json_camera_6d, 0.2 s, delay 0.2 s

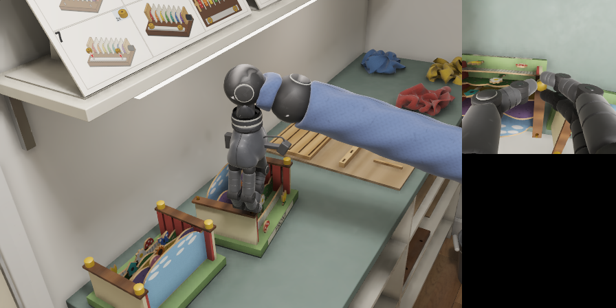R 45 96 1047, 8 85 53, -44 50 -74, 3, tips 0 -14 176, 15 11 178, -15 12 178. Base. Camera 1595, -7 -85 -52
{"arm": {"position": [0.045, 0.096, 1.047], "rotation": [0.895, 0.173, -0.411, -0.439, 0.503, -0.745], "gripper": 0.003, "thumb": [0.000, -0.014, 0.176], "index": [0.015, 0.011, 0.178], "middle": [-0.015, 0.012, 0.178]}, "base": [0.000, 0.000, 0.000]}

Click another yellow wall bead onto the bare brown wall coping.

{"arm": {"position": [0.045, 0.102, 1.050], "rotation": [0.895, 0.173, -0.411, -0.439, 0.503, -0.744], "gripper": 0.000, "thumb": [0.000, -0.003, 0.172], "index": [0.015, 0.003, 0.175], "middle": [-0.015, 0.004, 0.174]}, "base": [0.000, 0.000, 0.000]}
